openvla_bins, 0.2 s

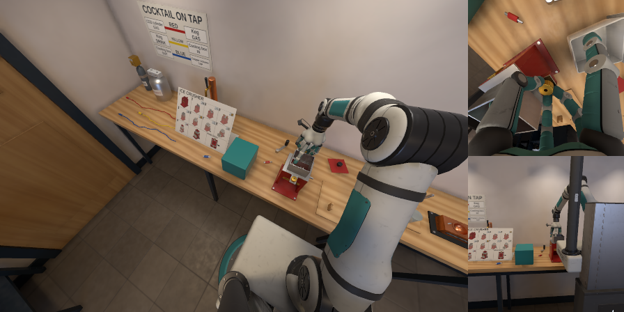R 365 -23 806, -7 65 75, 91 36 -23, 19, tips 0 -18 146, 90 -30 145, 11 13 146, -7 15 146, -97 -32 142. Base. Camera 840, 0 -55 -83

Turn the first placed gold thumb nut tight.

128 128 128 128 128 128 29 128 114 137 128 128 128 138 138 136 122 140 136 129 129 129 128 128 128
